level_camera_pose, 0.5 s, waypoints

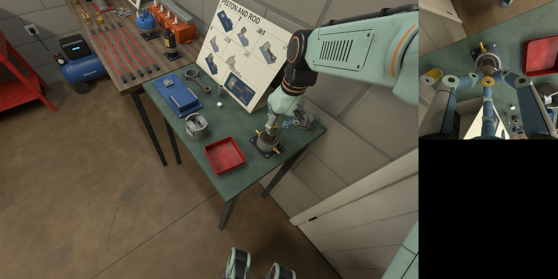R 208 466 366, 0 100 0, -96 0 27, 19, tips 0 -18 145, 15 9 146, -16 8 146. Base. Camera 580, 0 83 56, 100 0 0
R552616341500600500404500527019t500500500i500500500m500500500 B500500500

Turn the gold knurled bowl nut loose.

R552616342500600500433500426005t500519490i477485484m526489484
